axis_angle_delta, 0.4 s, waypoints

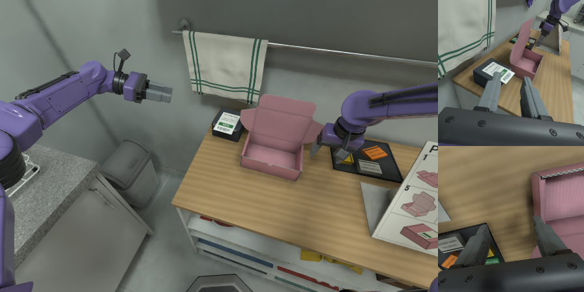R 479 -372 960, 11 -4 -99, 38 93 0, 70. L 658 133 1089, 0 -95 -31, -100 -1 2, 33. Base. Camera 127 -5 1441, 65 -4 -76, -5 -100 0

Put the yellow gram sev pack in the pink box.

right position: 5.0 -13.4 -1.8; rotation: -0.03 0.03 1.00 4.6
left position: 0.0 0.0 0.0
